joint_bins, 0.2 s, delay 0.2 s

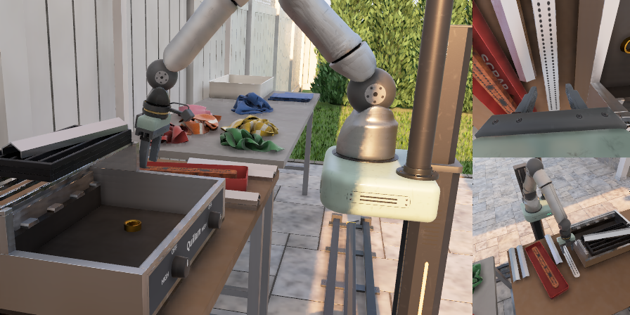R joints -8 37 5 104 -10 29 22, 585 100 101, 18 -1 -98, 3 100 0, 58. Torso joints 574. Camera 111 1259 441, 20 -95 -26, -98 -21 3

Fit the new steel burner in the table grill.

125 138 124 132 127 115 131 134 128
